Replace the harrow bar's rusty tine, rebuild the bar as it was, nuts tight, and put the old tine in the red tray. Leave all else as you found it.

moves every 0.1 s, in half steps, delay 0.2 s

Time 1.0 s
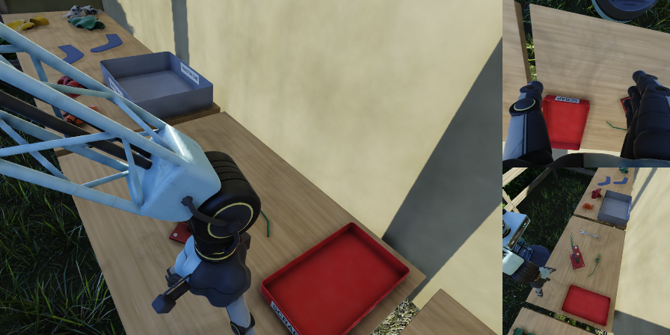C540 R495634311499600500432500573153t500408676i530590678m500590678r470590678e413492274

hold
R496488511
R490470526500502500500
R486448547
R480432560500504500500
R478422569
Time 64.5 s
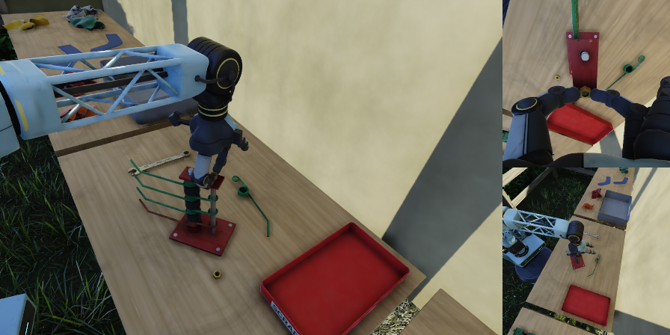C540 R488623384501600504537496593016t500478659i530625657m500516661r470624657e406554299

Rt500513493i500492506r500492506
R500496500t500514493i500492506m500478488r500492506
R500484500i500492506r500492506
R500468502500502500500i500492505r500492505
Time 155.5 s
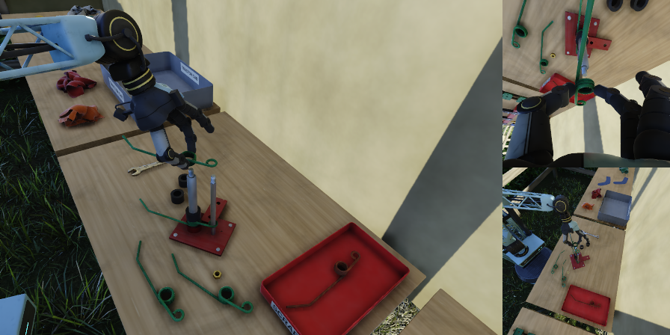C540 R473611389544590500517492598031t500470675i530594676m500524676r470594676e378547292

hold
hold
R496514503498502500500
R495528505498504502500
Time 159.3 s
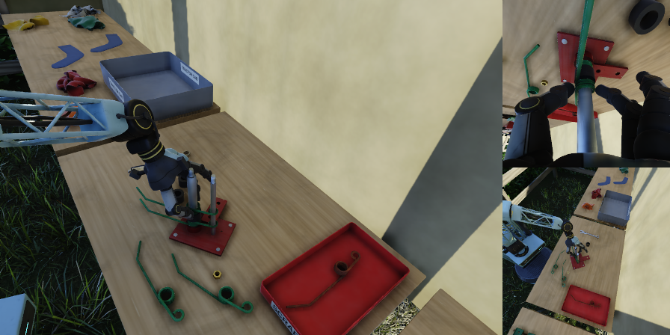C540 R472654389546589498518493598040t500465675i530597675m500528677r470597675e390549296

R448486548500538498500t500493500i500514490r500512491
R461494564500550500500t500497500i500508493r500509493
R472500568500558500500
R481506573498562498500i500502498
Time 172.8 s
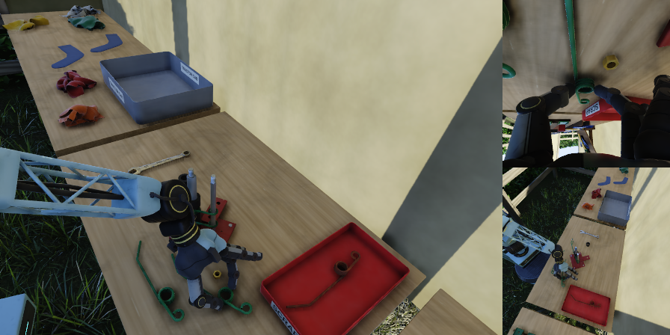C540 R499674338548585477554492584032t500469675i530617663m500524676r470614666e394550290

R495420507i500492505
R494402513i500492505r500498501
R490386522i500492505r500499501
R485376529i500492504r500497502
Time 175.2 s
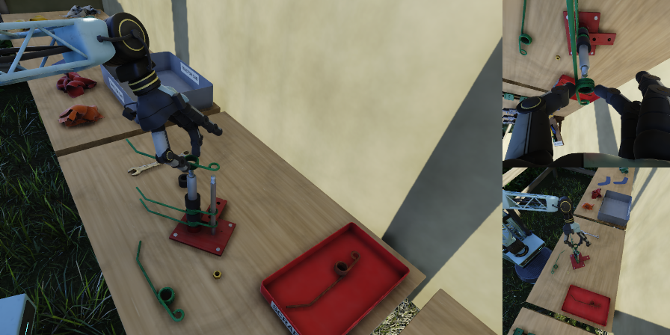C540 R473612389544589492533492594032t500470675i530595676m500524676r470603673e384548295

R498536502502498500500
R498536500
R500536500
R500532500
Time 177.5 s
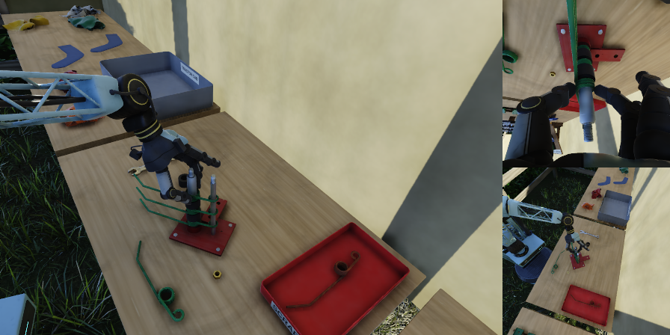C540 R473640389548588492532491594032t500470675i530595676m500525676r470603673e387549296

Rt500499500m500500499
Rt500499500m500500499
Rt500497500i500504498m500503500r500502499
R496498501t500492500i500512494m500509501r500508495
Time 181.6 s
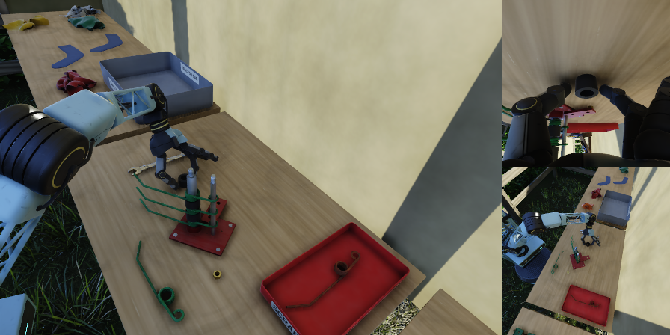C540 R459674437539587471569493572050t500461676i530625656m500534678r470625657e420580346

Rt500505500m500496500
Rt500503499m500494499r500499501
Rt500513496i500497503m500481494r500494505
Rt500521493i500493506m500469488r500493506
Rt500523492i500490508m500467486r500493506
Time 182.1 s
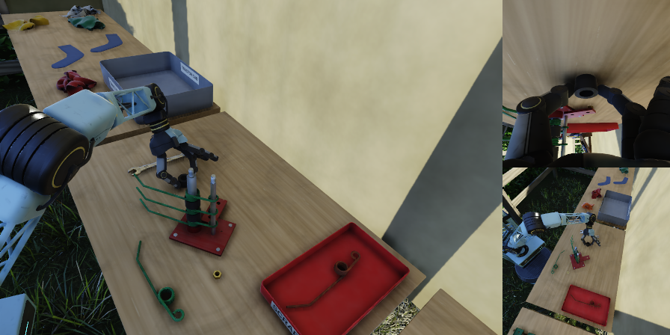C540 R459674437539587471569493572038t500467676i530624657m500529678r470625657e420580346

R502498500t500524492i500492507m500467486r500492506
R502478500t500523492i500492506m500468487r500492506
R502454498t500520493i500492506m500472489r500492506
R503428485500496500500t500514496i500493505m500480493r500492505
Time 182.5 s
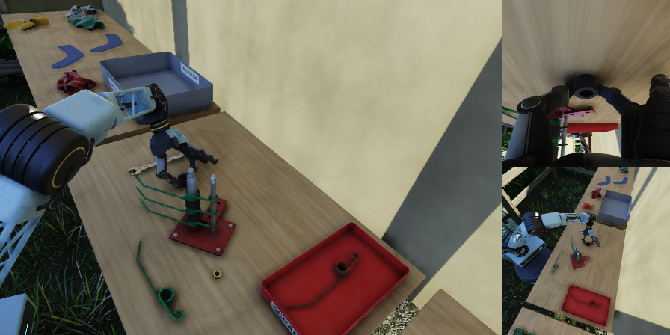C540 R459674437540587471569492572034t500469675i530615665m500527677r470615664e420580346

R507416470500492500500t500509498i500497502m500487497r500492505e486462454
R513406451500486500500t500510498m500486496r500492505e484450432
R517402438500482500500t500513497m500482495r500492505
R520400429500482500500t500511497m500485495r500492504
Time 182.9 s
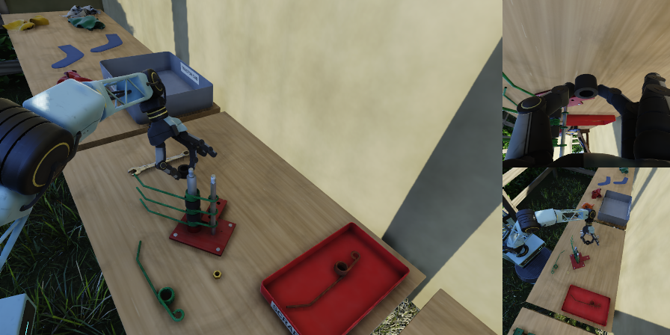C540 R460659433541587473566492575036t500469675i530607671m500528677r470606671e418575341

R520400429500482500500t500512496m500482494r500496502
R522402429500480500500t500514496m500479493r500498501
R521402427500480500500t500516495m500477492r500498501
R521402425500482500500t500517495m500474491
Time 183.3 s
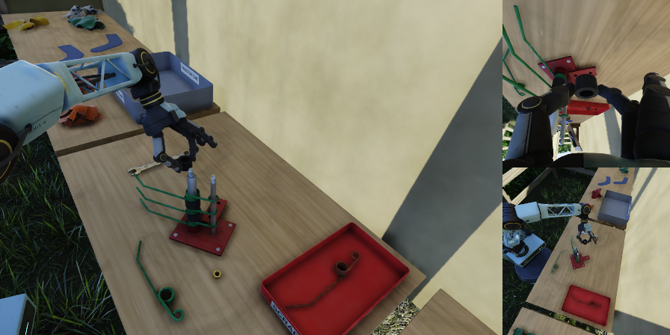C540 R464641420544587479556492582035t500469676i530607671m500528678r470598675e411563323

R523406423500482498500t500519494i500501499m500472489
R522414421498482498500t500518494
R522426421498482500500i500499500m500473490r500499500
R520448433498486500500i500497502m500474490
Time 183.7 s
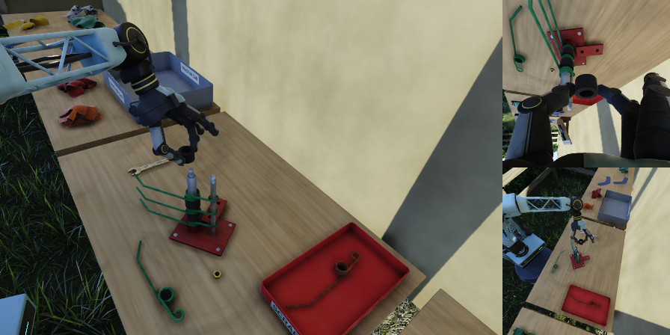C540 R469619403547587486542491590035t500470675i530607671m500527677r470596676e398553306

R517470446500490500500i500495503r500499500
R510500468
R505518481500498500500
R503520495t500515495m500477492r500499500
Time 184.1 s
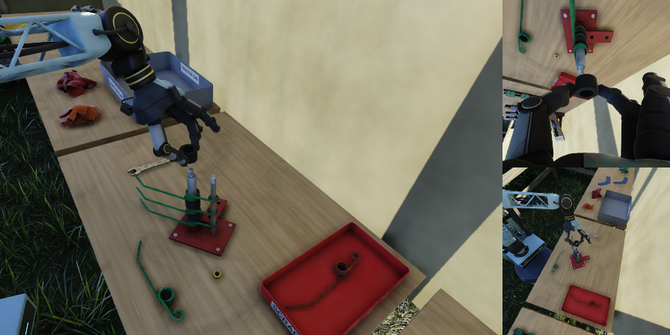C540 R472610390548587491533492594035t500470675i530604673m500527677r470595676e385548295

Rt500509498i500498501m500486496r500498501
Rt500507498m500489497r500499500
hold
R500502498
R502514498498500502500t500508498i500499500m500488497r500501500
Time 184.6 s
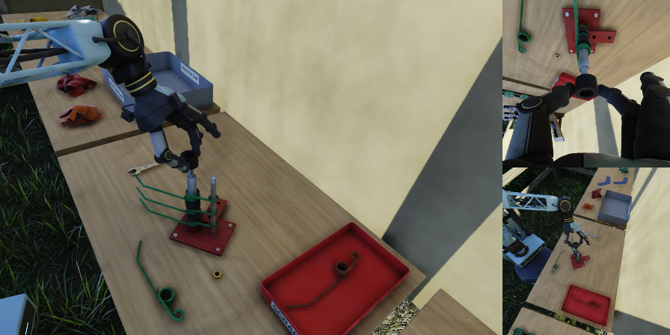C540 R473613389548587491533492594036t500469676i530601674m500528678r470593677e383548294

R504528497499500504500
R506536499
R502538498i500497501
R500538498e509502496
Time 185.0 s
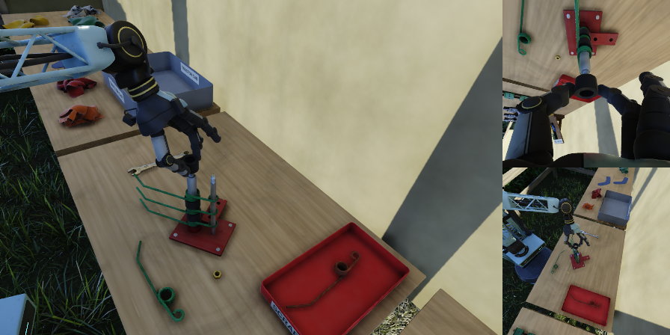C540 R473617389546588490533493594036t500469676i530600674m500528678r470594676e384548295

R500534500i500496502
R500520500
hold
hold
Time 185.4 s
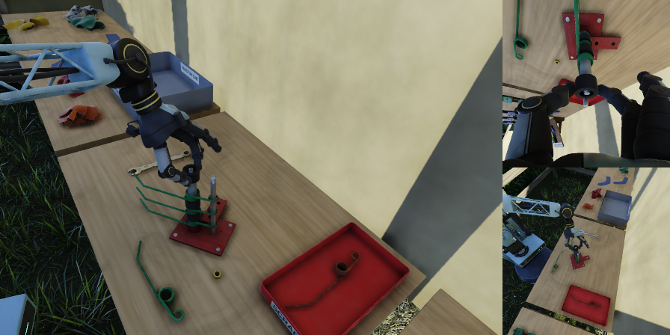C540 R474624388546588490533493594036t500469676i530597676m500528678r470594677e386548294

hold
R500526500
R500550500
R502558500
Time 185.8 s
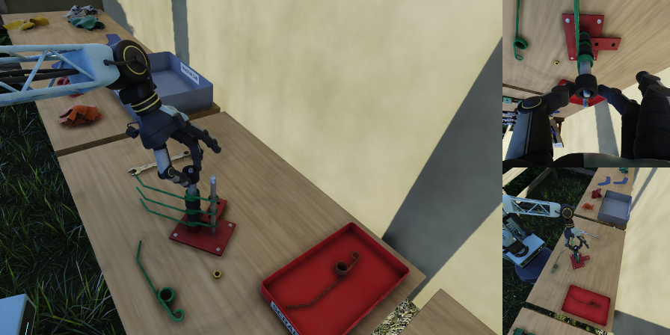C540 R473624389546588490533493594036t500469676i530595676m500528678r470594677e386548294

R500544498t500509498i500499500m500486496
R498524498t500511497m500483495
R500508500t500508498i500499500m500488497
Rt500509498m500486496
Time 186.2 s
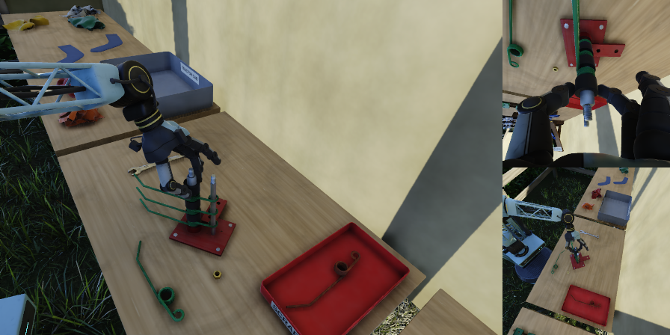C540 R473634388546588490533493594036t500469676i530595676m500528678r470594677e388549295

Rt500510497m500484495
Rt500509498m500486496
Rt500503499m500495499
R500500500t500499500m500501500
hold
Rt500499500m500501500
Rt500499500
Rt500496500m500503500
Rt500492500i500510495m500507500r500510495
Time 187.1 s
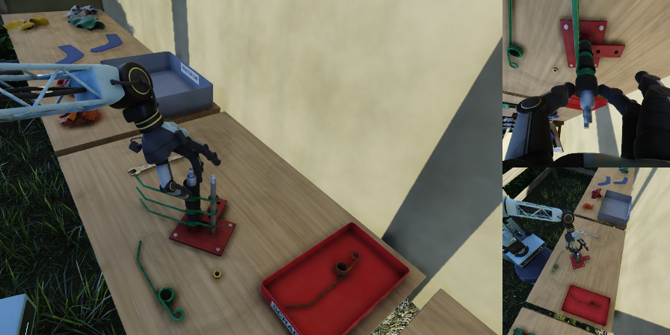C540 R473635389546588490533493594039t500468676i530594676m500530678r470594677e389549295

R496498501t500489500i500519489m500510500r500519490
R478490502t500488500i500521488m500511500r500523486
R454480502500502500500t500489500i500519487m500511500
R427472489500512498500i500513490r500510492
R413470471498524498500t500496500i500509493r500508493
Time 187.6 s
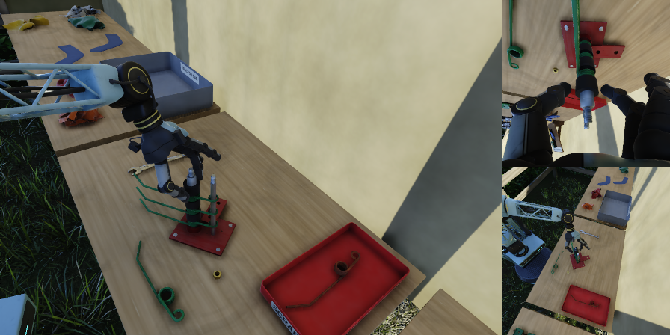C540 R473635389546588490533493594054t500460676i530606670m500538678r470607670e388549295

R407470448497534496500r500506495
R408474431497542496500i500503498
R416482418497546496500r500502498
R431496409498548498500
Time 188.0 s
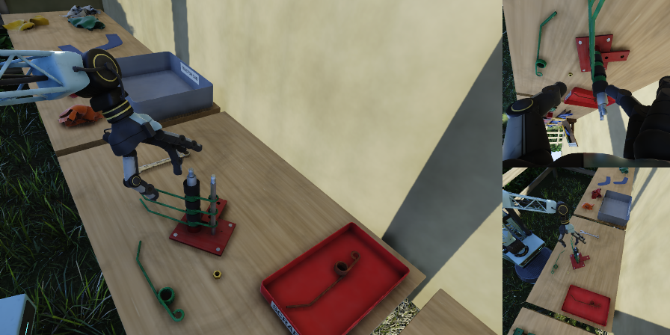C540 R458629385546587485543493590071t500452676i530623658m500546678r470621660e374547292

R460520404496542499500
R491540406496534499500
R527562414498522500500
R551574422498512500500
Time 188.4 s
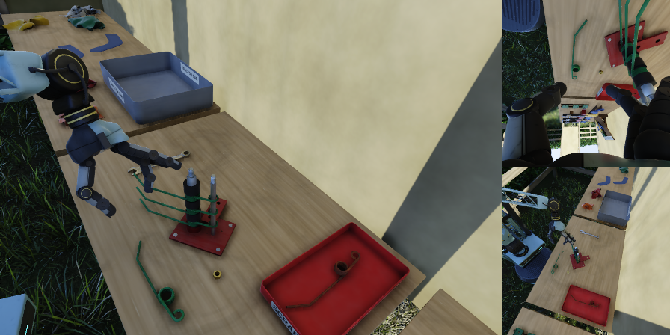C540 R441628365541586469571492570072t500452676i530625657m500546678r470624657e358546287

R565580431
R569582441500502500500
R562582448
R553580456
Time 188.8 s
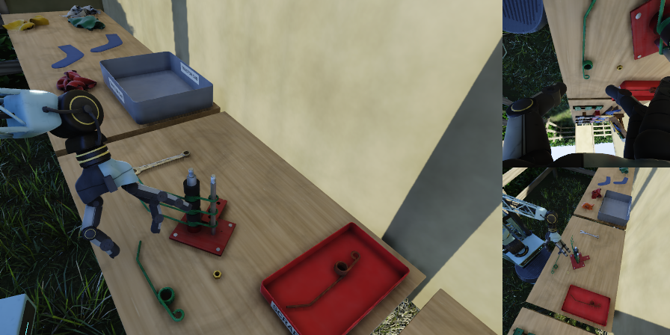C540 R449642349538585463578493563072t500452676i530625657m500546678r470624657e357546286

R535568471
R519552482
R507528495
R502510498
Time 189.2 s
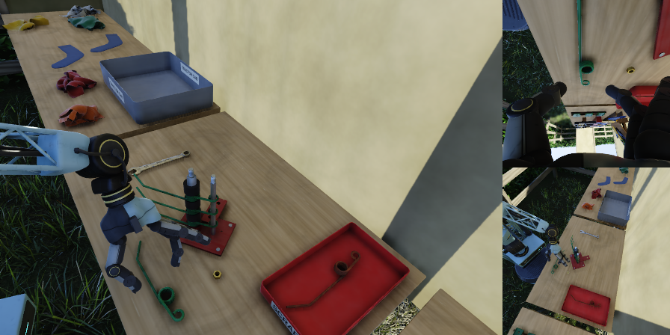C540 R460658339537585463578493562072t500452676i530625657m500546678r470624657e366546288

hold
hold
R504516497t500502500m500498500
R507534495500502500500t500505500m500495500
